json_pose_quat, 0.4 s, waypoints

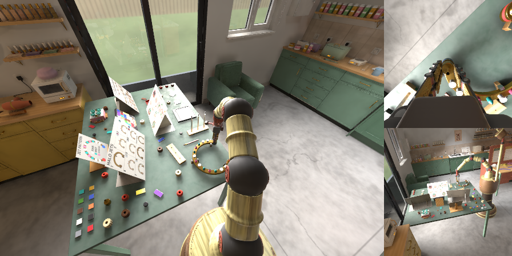R 641 -311 68, 0 0 -100, -79 62 0, 32. Base. Camera 55 154 950, 64 -28 -72, -41 -91 0
{"arm": {"position": [0.641, -0.311, 0.068], "rotation": [0.003, 0.437, -0.900, 0.000], "gripper": 0.032}, "base": [0.000, 0.000, 0.000]}

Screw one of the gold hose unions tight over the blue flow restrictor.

{"arm": {"position": [0.640, -0.311, 0.068], "rotation": [-0.001, 0.420, -0.908, 0.004], "gripper": 0.047}}
